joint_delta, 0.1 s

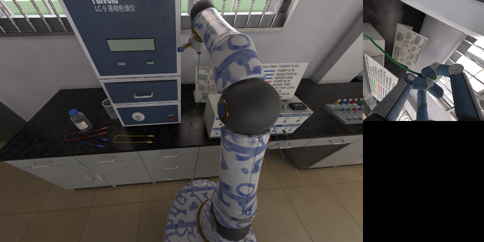R joints -9 14 -6 68 -17 48 23, 687 -2 529, 77 -17 -61, 59 -13 79, 14, tips 0 28 102, 8 0 126, -9 0 126. Torso joints 544. Base. Head -5 47. Camera 20 144 748, 68 -6 -73, -9 -100 0

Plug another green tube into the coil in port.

R508475510546526523473497t500500499i485500489m515500489 B500500500
